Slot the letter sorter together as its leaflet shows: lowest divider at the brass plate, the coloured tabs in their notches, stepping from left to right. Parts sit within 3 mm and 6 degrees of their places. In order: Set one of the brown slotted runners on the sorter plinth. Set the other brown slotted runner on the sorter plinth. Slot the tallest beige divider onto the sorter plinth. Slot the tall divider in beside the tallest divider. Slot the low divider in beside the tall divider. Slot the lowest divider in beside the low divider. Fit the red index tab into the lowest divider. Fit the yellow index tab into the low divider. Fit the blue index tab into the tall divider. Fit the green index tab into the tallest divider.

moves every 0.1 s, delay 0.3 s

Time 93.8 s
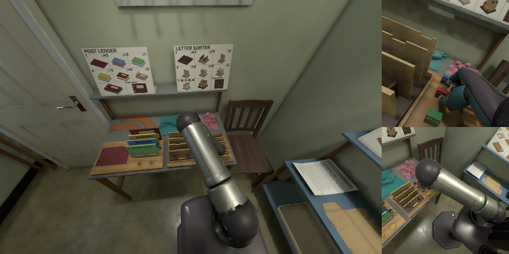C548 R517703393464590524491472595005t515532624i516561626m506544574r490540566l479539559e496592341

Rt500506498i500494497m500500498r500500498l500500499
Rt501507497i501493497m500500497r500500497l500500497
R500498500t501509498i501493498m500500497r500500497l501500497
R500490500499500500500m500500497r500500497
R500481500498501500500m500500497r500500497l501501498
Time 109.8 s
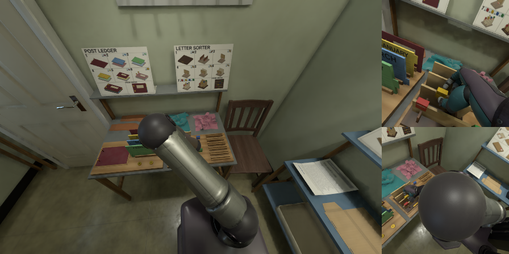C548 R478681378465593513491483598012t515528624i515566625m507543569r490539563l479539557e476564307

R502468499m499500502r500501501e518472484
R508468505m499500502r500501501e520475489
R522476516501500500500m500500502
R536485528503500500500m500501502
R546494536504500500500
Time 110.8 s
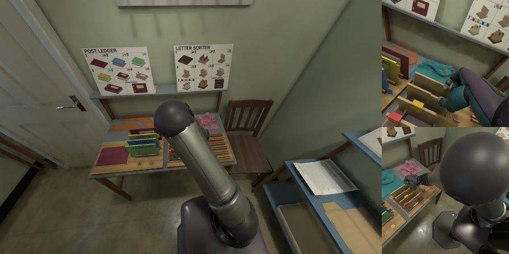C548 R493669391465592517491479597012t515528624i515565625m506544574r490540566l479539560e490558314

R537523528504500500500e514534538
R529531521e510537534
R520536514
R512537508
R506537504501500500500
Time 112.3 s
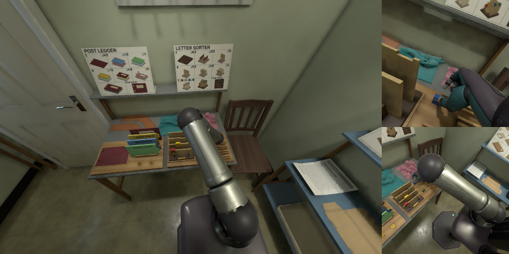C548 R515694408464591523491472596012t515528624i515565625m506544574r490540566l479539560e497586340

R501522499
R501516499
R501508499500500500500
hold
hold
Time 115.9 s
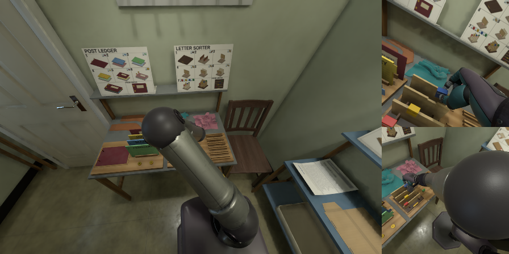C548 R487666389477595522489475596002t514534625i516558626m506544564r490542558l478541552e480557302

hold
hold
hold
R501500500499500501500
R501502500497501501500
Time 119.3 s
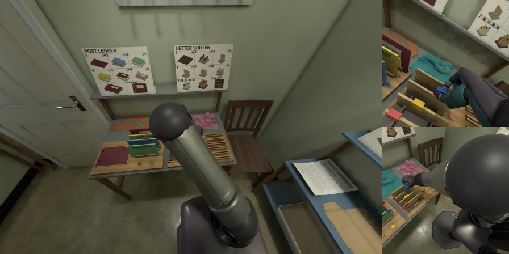C548 R487669388478597511488486598002t516535625i516559626m506544564r490542558l478541552e487554306

R501505498t499508497
R501506499
R501507499
R501507499
R501507499
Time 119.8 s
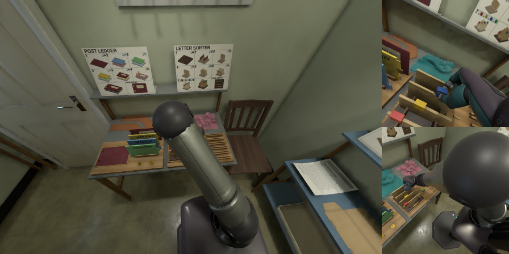C548 R486671388473596510491487599002t515535624i516559626m506544564r490542558l478541552e487555308

R500506499
R499504499
R499502498500500501500
R499501498500500503500
R501502498500500506500
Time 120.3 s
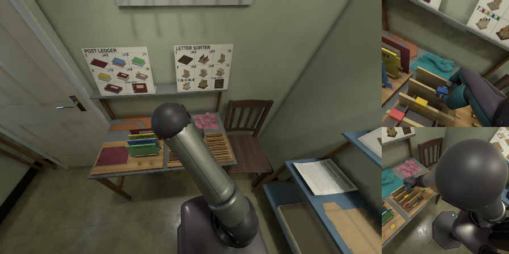C548 R486674388473596510491487599002t514535624i516559626m506544564r490542558l478541552e485557310

R503503498500500510500e504507513
R505503499500500511500t502509498
R504504499500500509500
R504503499500500506500
hold
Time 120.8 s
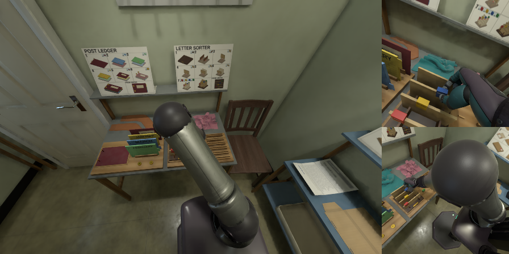C548 R486675388465593510492486599002t514535624i516559626m506544564r490542558l478541552e486559313

R502500499
hold
hold
Rt500505499i501495499
Rt500501500i500499500
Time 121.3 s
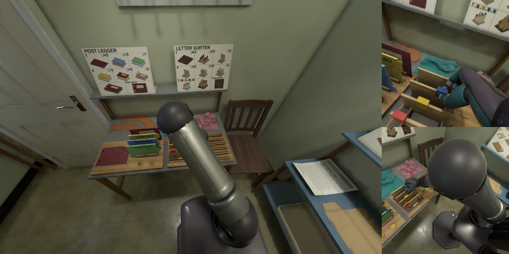C548 R486676388460591510493486599002t515534625i516559626m506544564r490542558l478541552e487560316

Rt500498500i500502500
Rt500496500i499504500
Rt500493499i499507499m500500502r500499502l500500501
Ri499505499m500499505r500500502l501498503
Rt500497500m500499504r501497504l501497503
Rm500500502r501498504l501498503
Ri500499500m500500502
Rt500501500r500500502l500500502
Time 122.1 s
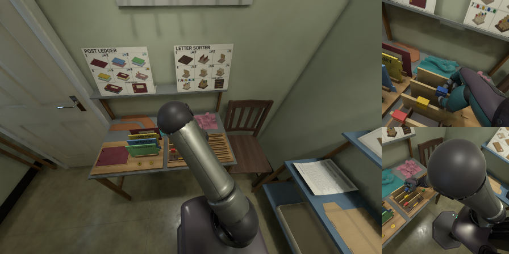C548 R486676388460591510493486599012t515528624i515566625m507543568r490541560l479539555e487560316

R501494499m500500502r500500502
R501485499m500500502l500500502
R504478498501500500500m500500502
R510475496m500500502r499501501
R522482493503500499500m500500502l500501501
R538497489505500499500m500500502r500501501e505501506
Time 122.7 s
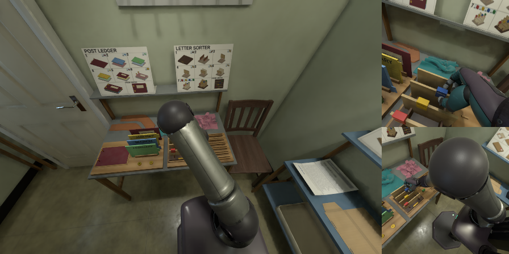C548 R486674387460591511493486599011t515528625i515565625m507543571r491539565l479538558e489557313

R551512485506499498500e501516521
R559521483507499498500m499501501
R557526483507499497500
R550531485507500498500
R540536487505500498500m500500501
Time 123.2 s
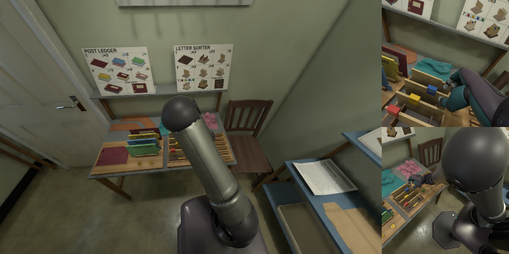C548 R499671384462591515492480598011t515528625i515565625m507543573r490540566l478539559e492558317

R529540491504500499500e505548538
R519540494e503546532
R510537496e501541525
R505528497e501531517
R502517498
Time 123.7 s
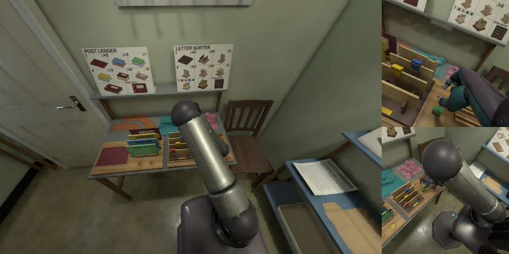C548 R516685379464591522491473596011t515528625i515565625m506543574r490540566l478539559e495575333

hold
hold
hold
hold
R501507500
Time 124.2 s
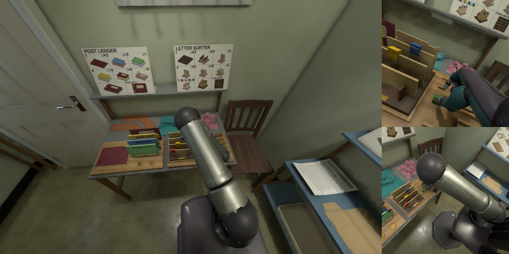C548 R518694378464590523491472596011t515528625i515565625m506543574r490540566l478539559e495583337

R501515500
R501522500
R501522499
R501515499
hold
hold
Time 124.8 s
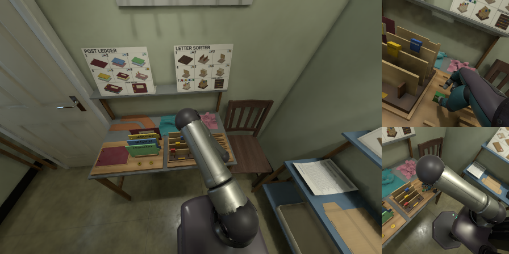C548 R518699379464591523491472596011t515528625i515565625m506543574r490540566l478539559e496589340

hold
hold
Rt500506500i500496501
hold
Rt500506500i501495500
Rt500505500i501492500
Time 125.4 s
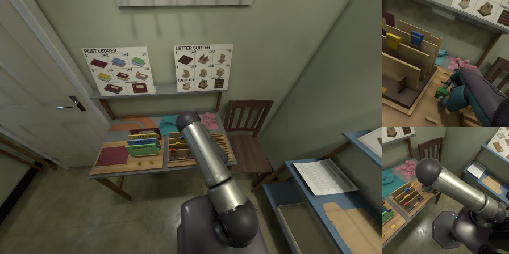C548 R518702378464590523491472596010t515529625i515565625m506543574r490540566l478539559e496591341

Rt500506500
Rt500504498i500496498
Rt500508497i501492496m500500497r500500498l500500498
Rr500500497l501500497
R500496500t500510497i501492498m500500497
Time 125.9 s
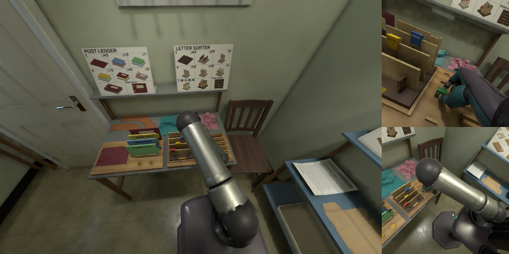C548 R518702379464590523491472596002t515534625i515560627m506544574r490540566l478539559e496591341

R501488500499500500500m500500497r500500497l501501497
R501478500498500500500e497478490
R501470500t501509498m500500497r500500497l500500498
R500464499m500500497r500500497l500500498
R501460499499500500500
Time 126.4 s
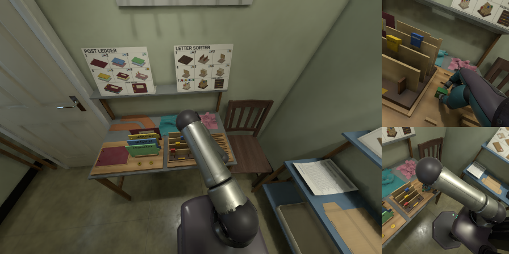C548 R518699379464591522491473596001t515535625i516559626m506544570r491540562l479540555e496587339

R500457500m500500497r499501498
R498455501m500500497l500501499e499457472
R493454505500500499500
R485455510500500497500
R475458518500500496500r500502499
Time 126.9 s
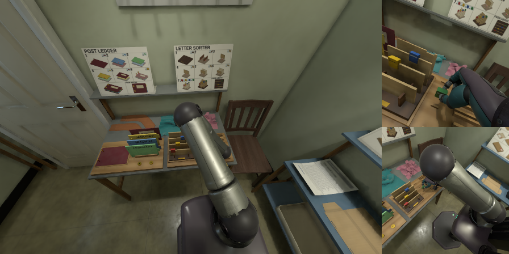C548 R518683379464591521491475596002t515535625i516559626m506544566r490541558l479540553e496571331

R466463526500500494500
R459468532500500493500
R455471535500501493500e486483466
R458478532501501493500
R466489525501501495500
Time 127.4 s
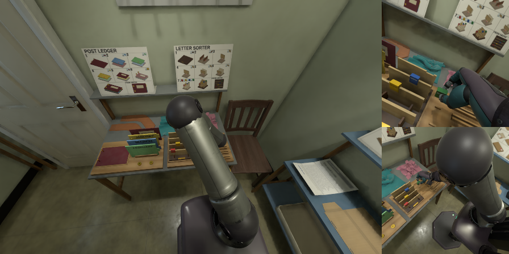C548 R507667387470593520489476596002t515535625i516559626m506544565r490543557l478541552e493556315

R477497516501500496500
R488501508
hold
R500500500
hold
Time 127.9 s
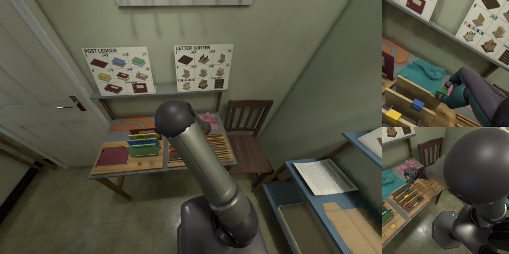C548 R495663397477595521488476596002t515535625i516559626m506544565r490543557l478541552e488554309

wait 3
R501501499497501501500
R501502499495502501500
R501503500494502501500
R502502500494501500500
R502503500
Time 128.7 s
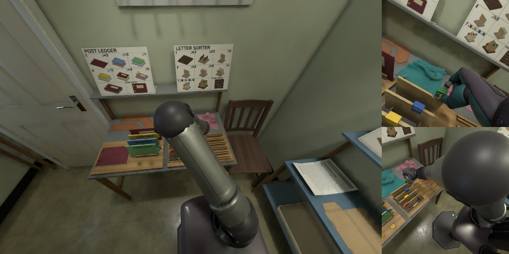C548 R494663398477595519489478597002t515535625i516559626m506544565r490543557l478541552e489554309

R502505499t502509497
R501506499
R501507499
R501507499
R501507499
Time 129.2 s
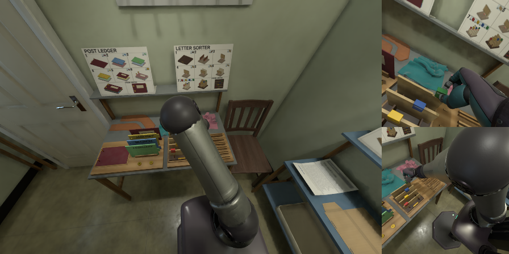C548 R494665398477596514490484598001t515535625i516559626m506544565r490543557l478541552e491554311

R501506499
R500505499
R499503499
R498502499500501502500
R499501499500501504500
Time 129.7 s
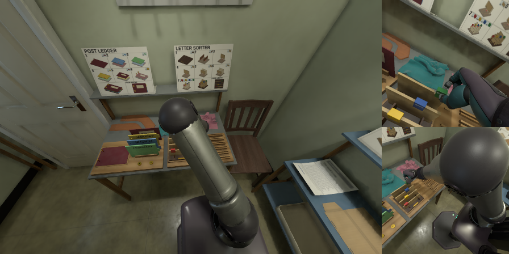C548 R494668397477596514490484598001t515535625i516559626m506544565r490543557l478541552e490556312

R502502499499500508500
R504502499499500511500e510505514
R505503499499500511500e509506514
R504504499499500508500
R503503499
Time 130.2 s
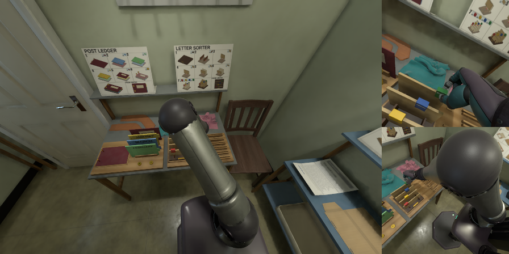C548 R494669398472595513491484598001t515535625i516559626m506544565r490543557l478541552e491557315

hold
hold
hold
hold
hold
